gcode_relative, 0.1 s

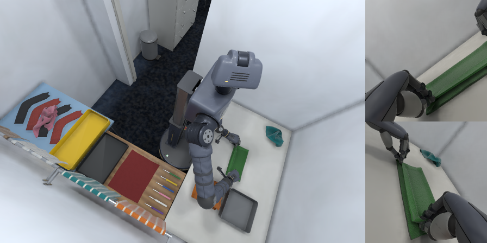R 449 -138 809, 9 16 -98, 50 85 18, 0, tips 15 41 124, 20 55 127, 3 50 126, -13 51 122, -29 53 110. L 392 91 809, 57 3 -82, -82 -5 -57, 0, tips 15 -48 122, 25 -48 125, 3 -49 126, -13 -50 122, -28 -52 110. Base. Camera 48 -497 2085, -10 38 -92, 85 51 12

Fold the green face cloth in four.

T1 G91 G1 X0.0 Y0.0 Z0.0 A0.0 B0.0 C0.0 S38.3
T1 M100 (thumb) -0.8 -12.8 1.0
T1 M100 (index) 0.1 8.5 -0.2
T1 M100 (middle) -0.1 6.1 -0.2
T1 M100 (ring) 0.1 5.2 -0.1
T1 M100 (little) 1.1 5.8 -0.9
T2 G91 G1 X0.0 Y0.0 Z0.0 A0.0 B0.0 C0.0 S27.6
T2 M100 (thumb) -0.4 12.2 1.5
T2 M100 (index) 0.2 -9.1 0.3
T2 M100 (middle) 0.4 -4.8 0.1
T2 M100 (ring) 0.1 -5.1 -0.4
T2 M100 (little) 0.9 -4.0 -0.1
